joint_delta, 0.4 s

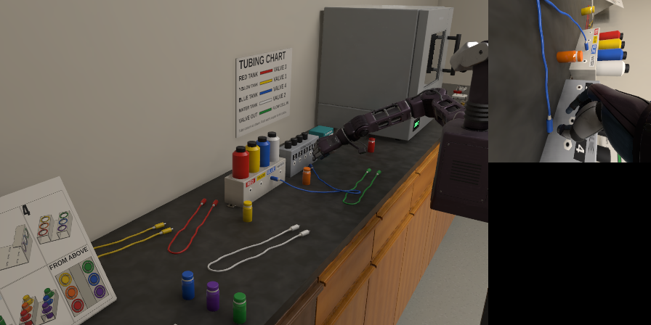R joints 106 61 -125 98 65 -18 -20, 596 -271 54, 60 -29 -74, 43 90 0, 13, tips 13 21 105, 13 57 106, 6 37 62, -8 34 56, -18 33 50. Torso joints 703. Base. Camera -92 1265 653, 52 -78 -35, -83 -56 1

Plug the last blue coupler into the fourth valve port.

R494494495484522517476500t500500500i500500500r500500499l500500500 B500500500
